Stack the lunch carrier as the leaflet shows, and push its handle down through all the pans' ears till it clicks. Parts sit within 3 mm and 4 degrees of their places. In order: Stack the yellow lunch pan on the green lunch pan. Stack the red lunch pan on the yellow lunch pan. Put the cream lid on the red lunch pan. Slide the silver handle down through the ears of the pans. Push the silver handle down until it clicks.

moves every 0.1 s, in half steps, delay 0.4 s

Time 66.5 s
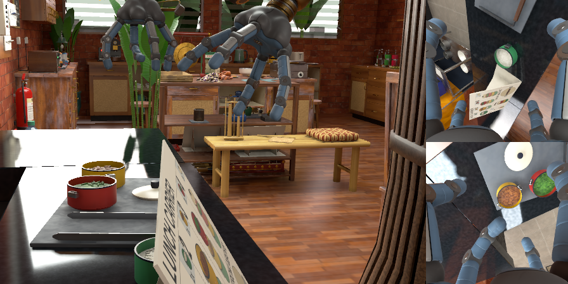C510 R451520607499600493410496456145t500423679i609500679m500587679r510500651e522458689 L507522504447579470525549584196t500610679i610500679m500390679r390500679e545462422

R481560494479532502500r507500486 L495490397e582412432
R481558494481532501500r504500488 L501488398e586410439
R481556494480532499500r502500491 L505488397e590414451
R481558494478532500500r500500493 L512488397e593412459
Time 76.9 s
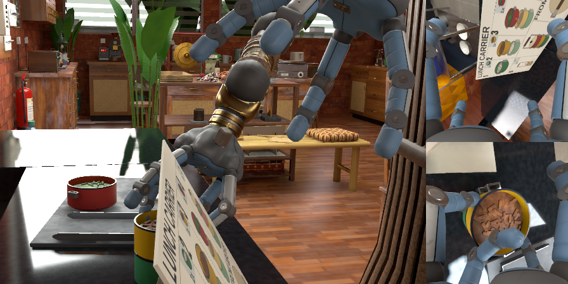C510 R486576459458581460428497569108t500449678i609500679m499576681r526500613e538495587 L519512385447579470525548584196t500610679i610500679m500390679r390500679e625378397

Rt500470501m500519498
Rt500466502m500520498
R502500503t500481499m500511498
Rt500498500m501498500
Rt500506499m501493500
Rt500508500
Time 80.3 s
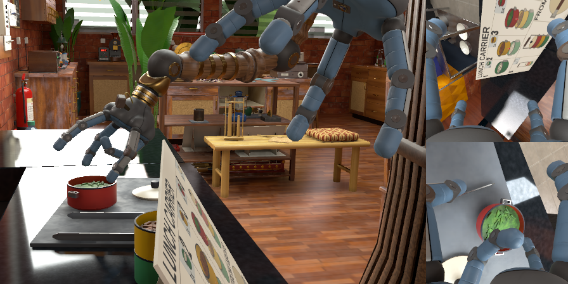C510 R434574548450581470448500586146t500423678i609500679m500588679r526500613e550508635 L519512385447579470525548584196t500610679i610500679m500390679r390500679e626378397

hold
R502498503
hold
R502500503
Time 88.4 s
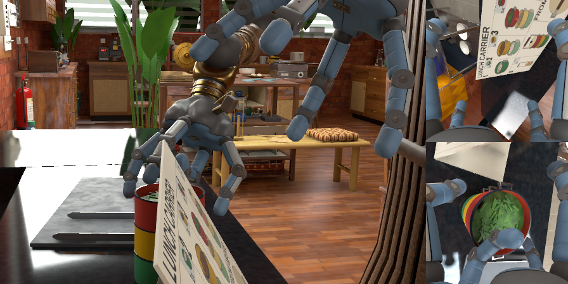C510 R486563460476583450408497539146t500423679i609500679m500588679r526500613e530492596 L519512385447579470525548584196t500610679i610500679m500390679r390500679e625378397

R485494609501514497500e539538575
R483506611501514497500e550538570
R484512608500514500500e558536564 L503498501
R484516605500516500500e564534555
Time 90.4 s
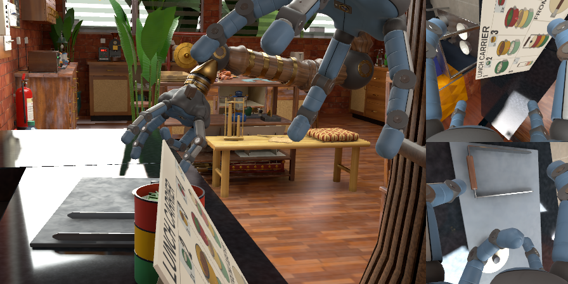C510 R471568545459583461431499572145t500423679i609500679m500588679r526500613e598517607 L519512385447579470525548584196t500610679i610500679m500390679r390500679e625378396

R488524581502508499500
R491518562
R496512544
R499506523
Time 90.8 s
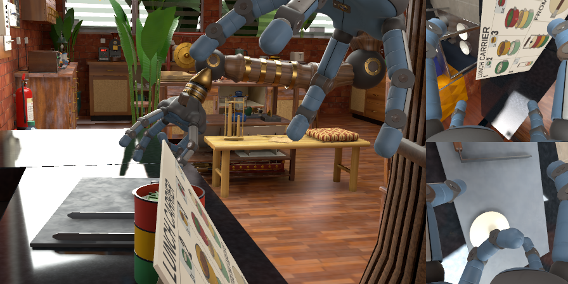C510 R467575567456583465438500578145t500423679i609500679m500588679r526500613e602516604 L519512385447579470525549584196t500610679i610500679m500390679r390500679e625378397

R501502509
hold
hold
R501498502t500508501m500492500
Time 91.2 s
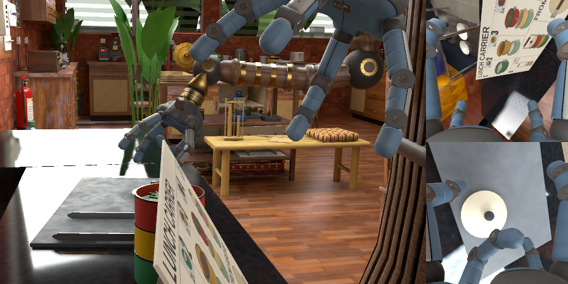C510 R466578576456583466439500579145t500423679i609500679m500588679r526500613e601517605 L519512385447579470525548584196t500610679i610500679m500390679r390500679e625378396

Rt500523502m500480501
Rt500517504m500486503
Rt500517503m500489503
Rt500518501m500489502
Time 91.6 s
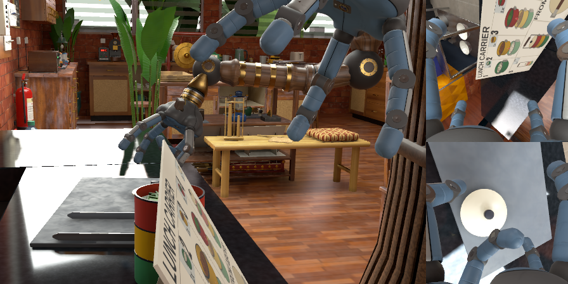C510 R466578576456583466439500579143t500424679i609500679m500587679r526500613e601517605 L519512385447579470525548584196t500610679i610500679m500390679r390500679e625378397

Rt500522498m500487501
Rt500523497m500486501
Rt500517497m500486500
Rm500486500
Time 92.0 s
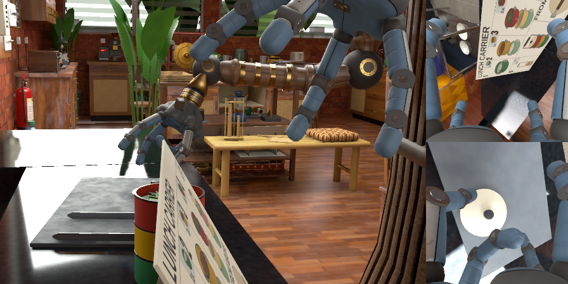C510 R466578576456583466439500579103t500448683i609500679m500570682r526500613e601517605 L519512385447579470525548584196t500610679i610500679m500390679r390500679e625378396

Rm500486499
Rm500486499
Rm500486498
R501500502m500486498
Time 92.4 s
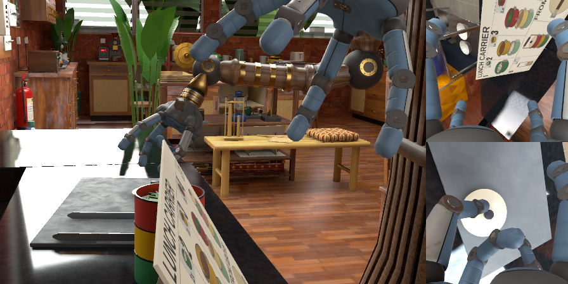C510 R466578576456583466439500579062t500472679i609500679m500553683r526500613e601517605 L519512385447579470525548584196t500610679i610500679m500390679r390500679e625378396

R501510502m500486497
R502518503
R502522503e498500494
R503524501
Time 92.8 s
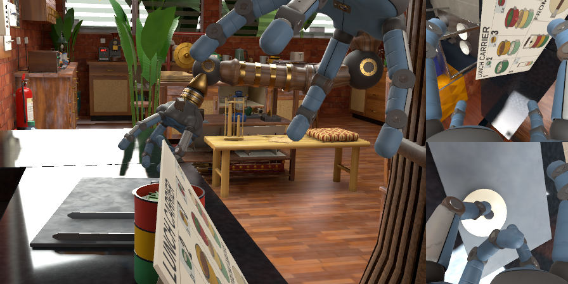C510 R466578576456583466439500579045t500473679i609500679m500537681r526500613e601517605 L519512385447579470525548584196t500610679i610500679m500390679r390500679e625378396

R501524502
R501522502
R502522503
R501520502
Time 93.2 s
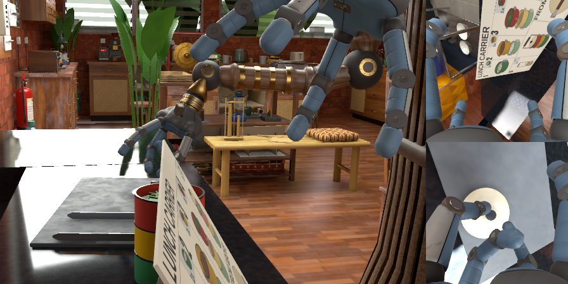C510 R466583576456583466439500579035t500473679i609500679m500528679r526500613e601517604 L519512385447579470525548584196t500610679i610500679m500390679r390500679e625378397

R503512501
hold
hold
hold
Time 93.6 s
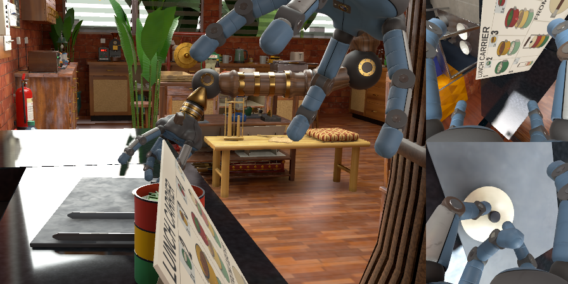C510 R466588576456583466439500579035t500473679i609500679m500528679r526500613e600517605 L519512385447579470525548584196t500610679i610500679m500390679r390500679e625378397

Rt500510500m500492500
hold
Rm500492500
Rm500494500
Rt500503499m500495499
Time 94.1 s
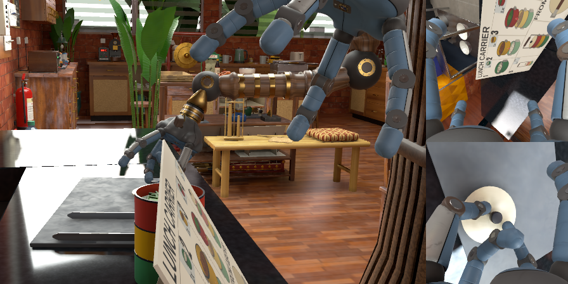C510 R466588576456583466439500579032t500474679i609500679m500526679r526500613e600517605 L519512385447579470525548584196t500610679i610500679m500390679r390500679e625378397

Rt500504498m501493498
Rt500505498m501491497
Rt500506498m501489496
Rt500506497m500488494
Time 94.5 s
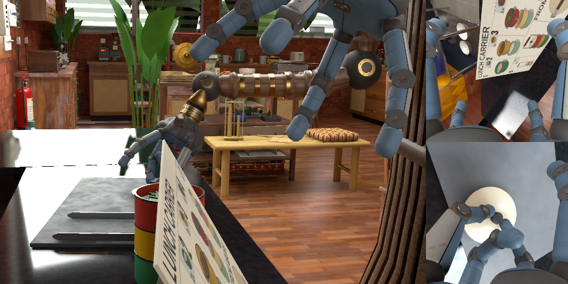C510 R466588576456583466439500579018t500482680i609500679m500520680r526500613e600517605 L519512385447579470525548584196t500610679i610500679m500390679r390500679e625378397

Rt500507496m500488493
Rt500507495m499490494
hold
R501496502
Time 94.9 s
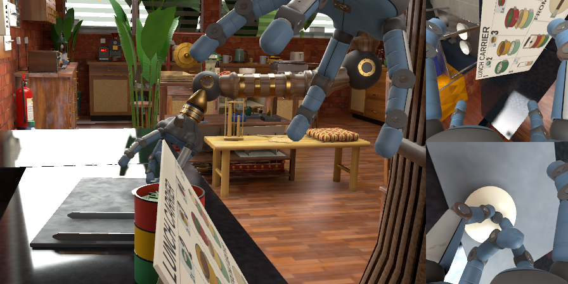C510 R466588576456583466439500579017t500482680i609500679m501518680r526500613e600517605 L519512385447579470525548584196t500610679i610500679m500390679r390500679e625378397

R503480498
R505460489
R507442468
R507432447500498500500
R512432429500494500500
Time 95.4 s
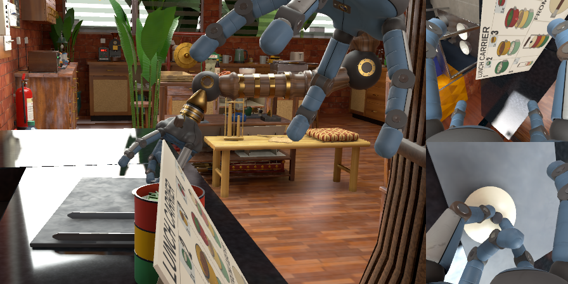C510 R466588576456583466439500579016t500482678i609500679m500519680r526500613e601517605 L519512385447579470525548584196t500610679i610500679m500390679r390500679e625378397

R512438419501492502500e494500502
R514446413501492502500
R514450411501492502500
R514454411499492503500
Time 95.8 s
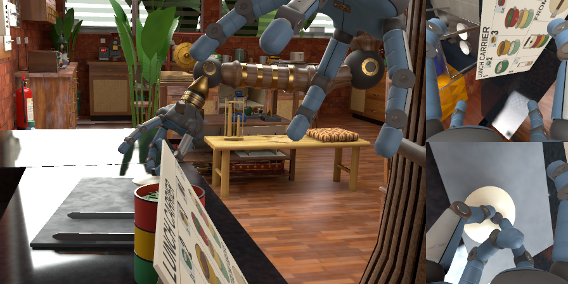C510 R467575567456583466438500579016t500483678i609500679m500519680r526500613e601517604 L519512385447579470525548584196t500610679i610500679m500390679r390500679e625378397

R512460412499490503500
R515468422499490503500
R514474435498492501500e415498575
R512476439498494501500e405490567
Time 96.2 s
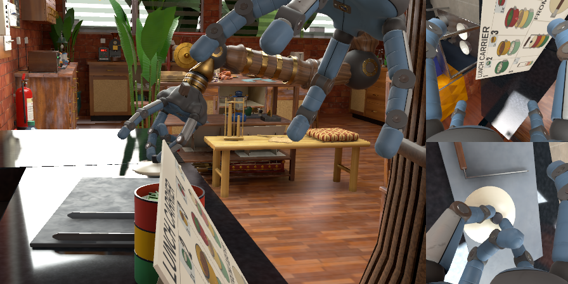C510 R470564548457583465434498575016t500483678i609500679m500519680r526500613e597517608 L519512385447579470525548584196t500610679i610500679m500390679r390500679e625378396

R510474433500492500500e398482550
R511472424498490501500e397478527
R513472416499490503500e401474507
R514472413499490503500e406470489
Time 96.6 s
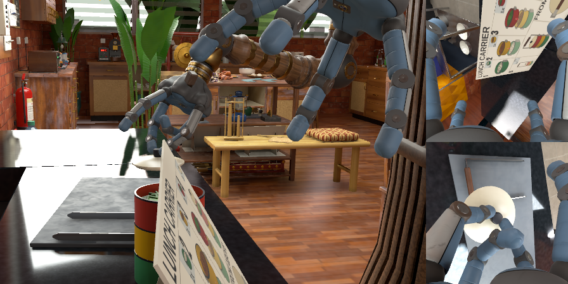C510 R472557531458583463430496571016t500483678i609500679m500519680r526500613e579517623 L519512385447579470525549584196t500610679i610500679m500390679r390500679e625378397

R515472408498490501500e412466473
R513474406498490501500e415464461
R516474402499490503500e421462448
R516476402499492503500e428460438
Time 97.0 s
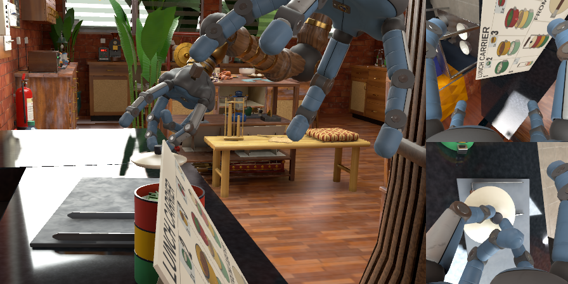C510 R475552514459583462426494567016t500483678i609500679m500519680r526500613e558511626 L519512385447579470525549584196t500610679i610500679m500390679r390500679e625378397

R517480401498492501500e437458432
R517484401498490501500e447456425
R513488406499492503500e457458423
R512496419e470464428
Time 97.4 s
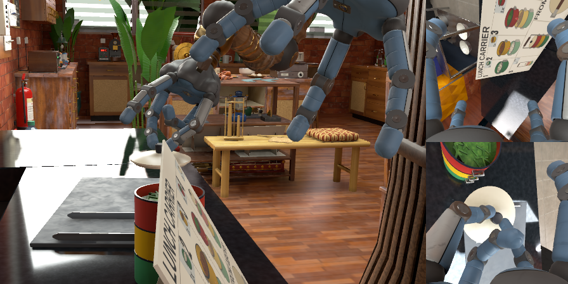C510 R478547492461583460422493562016t500483678i609500679m500519680r526500613e541503615 L519512385447579470525549584196t500610679i610500679m500390679r390500679e625378397

R510504437e482472442
R507512461497498499500
R504514481
R501508494
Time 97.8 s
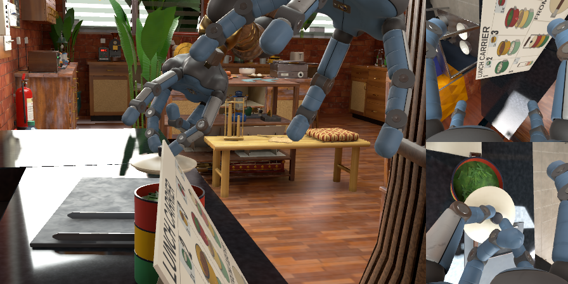C510 R481545470462583459419491558016t500483678i609500679m500519680r526500613e531494599 L519512385447579470525548584196t500610679i610500679m500390679r390500679e625378397

hold
hold
hold
hold
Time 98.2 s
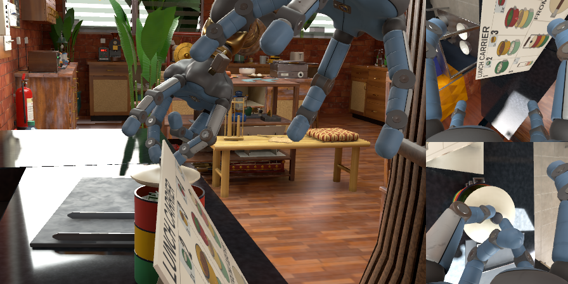C510 R482548462463583458418492557016t500483678i609500679m500519680r526500613e531492594 L519512385447579470525548584196t500610679i610500679m500390679r390500679e626378397

R506506501
R509512499499500498500
R511514498498500497500
R508514497
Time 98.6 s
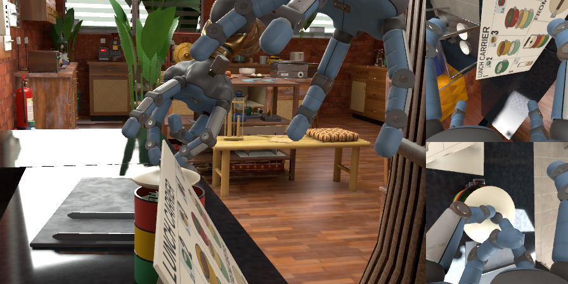C510 R482548462463583458418492557016t500483678i609500679m500519680r526500613e531492594 L519512385447579470525548584196t500610679i610500679m500390679r390500679e626378397

R506516498
R504514502
R502508503
hold
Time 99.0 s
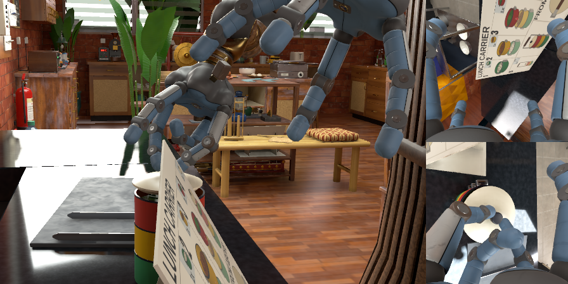C510 R483551461464583457418494557016t500483678i609500679m500519680r526500613e532493593 L519512385447579470525548584196t500610679i610500679m500390679r390500679e626378397

hold
Rt500489500m500508500
Rt500489498
Rt500487499m500508500
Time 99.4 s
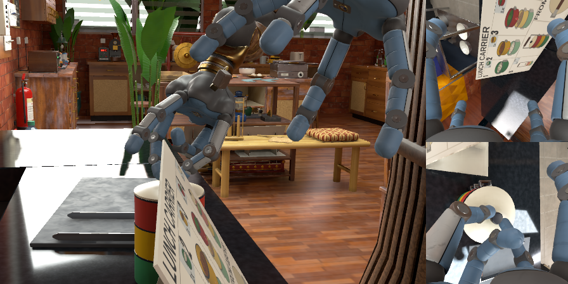C510 R483553461464583457418494557016t500483678i609500679m500519680r526500613e533493593 L519512385447579470525548584196t500610679i610500679m500390679r390500679e626378397

R504498502t500481503m500508500
Rt500476505m500509500
Rt500475504m500510501
Rt500476502m500512502
Rt500477500m500513502
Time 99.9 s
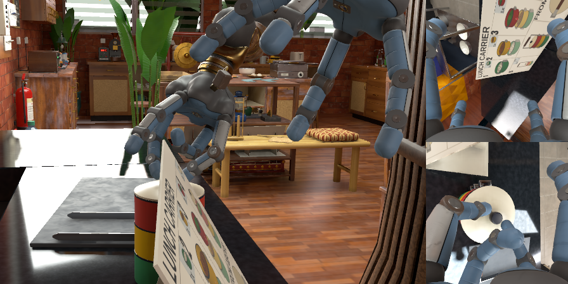C510 R483554461464583457418494557036t500471677i609500679m500526679r526500613e533493593 L519512385447579470525548584196t500610679i610500679m500390679r390500679e626378397

Rt500478498m500513501
Rt500481497m500513501
Rm500513501
Rm500513500
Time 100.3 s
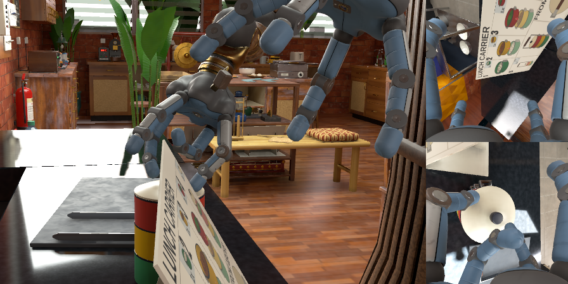C510 R484554461464583457418494557077t500440682i609500679m500537680r526500613e533494593 L519512385447579470525548584196t500610679i610500679m500390679r390500679e626378397

R501496504m500513500
R497484517m500513499
R494474533498504501500m500514499
R484472562497516502500m500514499e510520539
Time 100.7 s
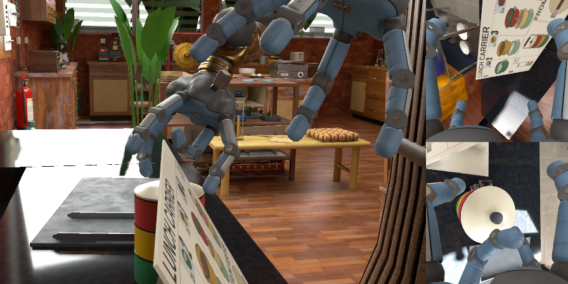C510 R484554461464583457418494557114t500418679i609500679m500553682r526500613e533494593 L519512385447579470525548584196t500610679i610500679m500390679r390500679e626378397

R480478584497528502500m500514498e525530548
R477488593495536503500m500512498e539536546
R475498592495538506500e548534538
R476510586496538505500e549532529
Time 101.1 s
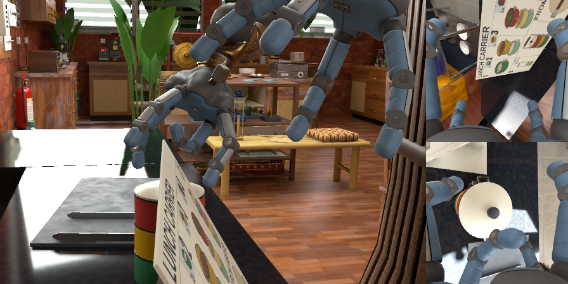C510 R482550465463582457420494559131t500418679i609500679m500568681r526500613e534496599 L519512385447579470525548584196t500610679i610500679m500390679r390500679e626378397

R480518581496538505500e549530522
R480530577497538507500e550526517
R480538574496540508500e548522511
R481548568496540508500
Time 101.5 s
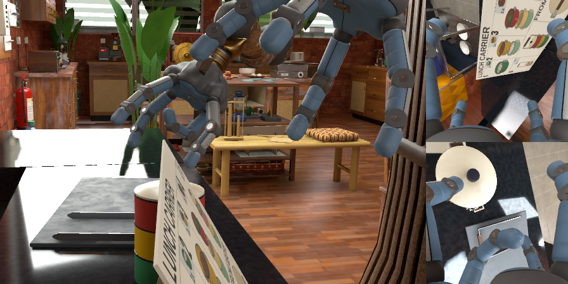C510 R476548485451579465437495578144t500418679i609500679m500581679r526500613e545505609 L519512385447579470525549584196t500610679i610500679m500390679r390500679e626378397

R484560562497538507500
R487574552496538505500
R492584542496536505500
R494582531497530507500e492496481
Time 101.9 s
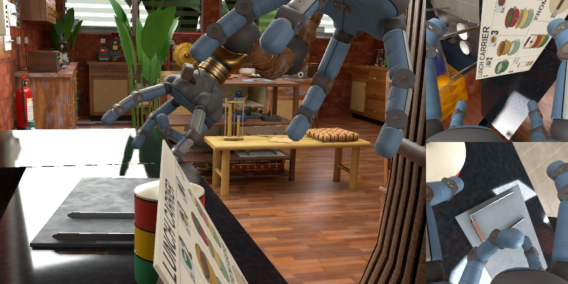C510 R471555501439576478462497592145t500418679i609500679m500582679r526500613e556510613 L519512385447579470525548584196t500610679i610500679m500390679r390500679e625378397

R498576518496524505500
R500558510497514502500
R503538505500504500500
R502518503
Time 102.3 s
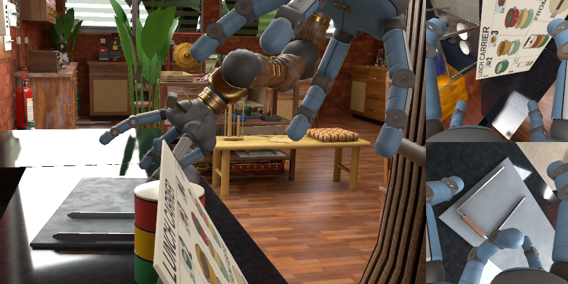C510 R468571512433574493488499599145t500418679i609500679m500582679r526500613e560511611 L519512385447579470525548584196t500610679i610500679m500390679r390500679e625378397

hold
hold
hold
R502512503
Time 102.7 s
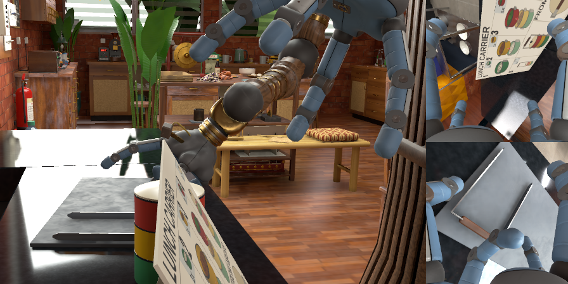C510 R467583513431573498497500600145t500418679i609500679m500582679r526500613e559511608 L519512385447579470525548584196t500610679i610500679m500390679r390500679e625378397

R502528503
R501538502
R501540502
R501532502e499496484
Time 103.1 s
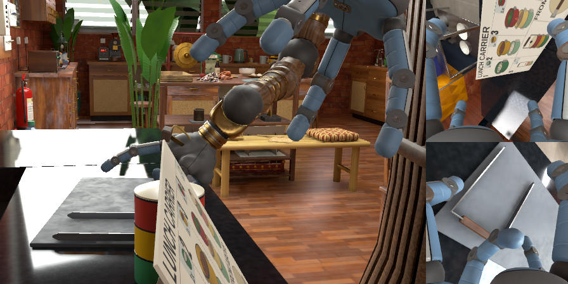C510 R467584513431573498497500600145t500418679i609500679m500582679r526500613e559511608 L519512385447579470525548584196t500610679i610500679m500390679r390500679e625378397

R503522501e505498487
R504510502
R502502503
hold
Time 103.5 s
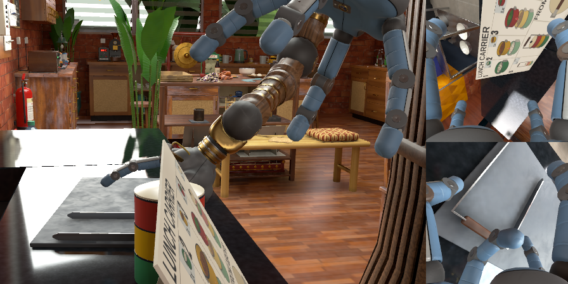C510 R467592513431573498497500600145t500418679i609500679m500582679r526500613e558510605 L519512385447579470525548584196t500610679i610500679m500390679r390500679e625378397

hold
Rt500510500m500485500
Rm500481500
Rm500482500
Rt500503500m500484499
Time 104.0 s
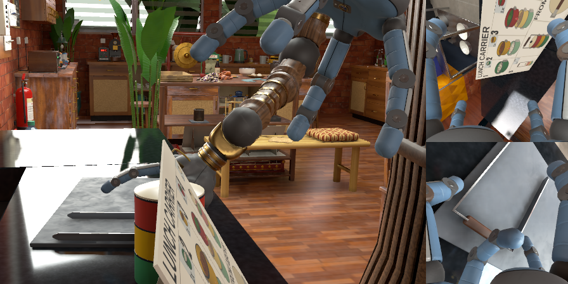C510 R467594513431573498497500600145t500418679i609500679m500582679r526500613e559510605 L519512385447579470525548584196t500610679i610500679m500390679r390500679e625378397

Rt500506500m500482498
Rt500509500m500482498
Rt500514500
Rt500518499
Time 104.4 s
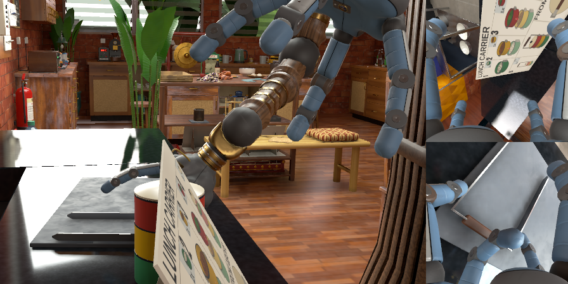C510 R467594513431573498497500600125t500424679i609500679m500569679r526500613e559510605 L519512385447579470525548584196t500610679i610500679m500390679r390500679e625378397

Rt500521498
Rt500523497
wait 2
R501478502
R501458502501498502500
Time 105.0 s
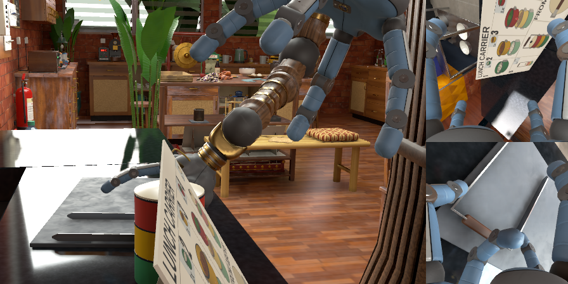C510 R468594513431573498497500600124t500427679i609500679m500570680r526500613e559510605 L519512385447579470525548584196t500610679i610500679m500390679r390500679e625378397

R503450501511488502500
R506452501521480503500
R504450499524476503500
R502450499527476504500
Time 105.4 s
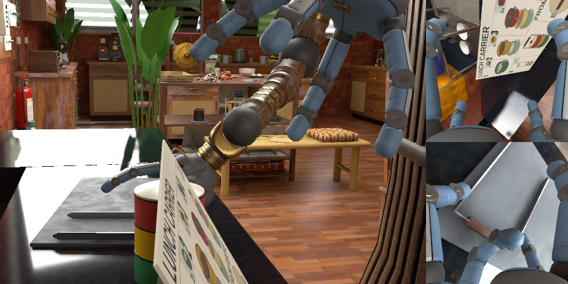C510 R467591513431573498496500600124t500430679i609500679m500573680r526500613e560511606 L519512385447579470525548584196t500610679i610500679m500390679r390500679e625378397

R501452497527476504500e479492502
R502454496527474504500
R503456498527474504500
R505458497526476502500
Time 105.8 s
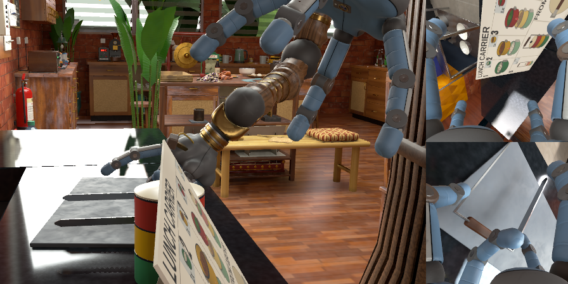C510 R468581513431572498481485597124t500430679i609500679m499573680r526500613e560511608 L519512385447579470525548584196t500610679i610500679m500390679r390500679e625378397

R505458494526476502500
R504458492527474504500
R504460495527474504500
R504462495527476504500e473490499
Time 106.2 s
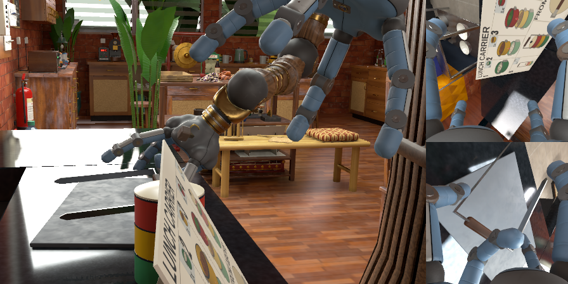C510 R468571512429571499464465586124t500430679i609500679m499573680r526500613e558510609 L519512385447579470525548584196t500610679i610500679m500390679r390500679e625378397

R505462494526476502500e468488500
R504462492526476502500e470486499
R504462492527476504500e473486496
R506462491525474505500e471486496
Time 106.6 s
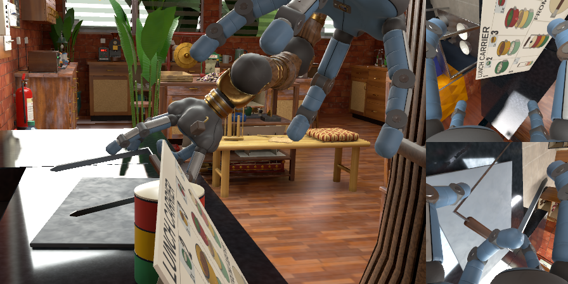C510 R469563510428569499449448569124t500430679i609500679m499573680r526500613e554509609 L519512385447579470525548584196t500610679i610500679m500390679r390500679e625378397

R507464493526474502500
R506464491526476502500
R505464489527476504500
R507464488527474504500
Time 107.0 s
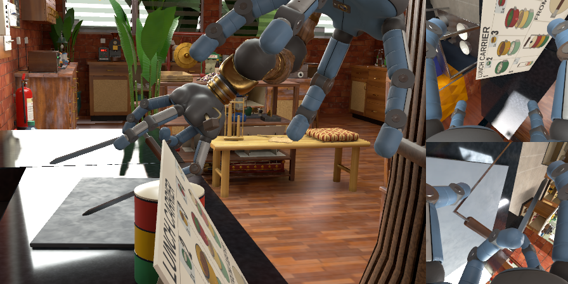C510 R469555508427568499439435546124t500430679i609500679m500573680r526500613e549507610 L519512385447579470525548584196t500610679i610500679m500390679r390500679e625378397

R507464488526476502500
R508466490526476502500
R507466488524474503500
R507466488524474503500e460474491
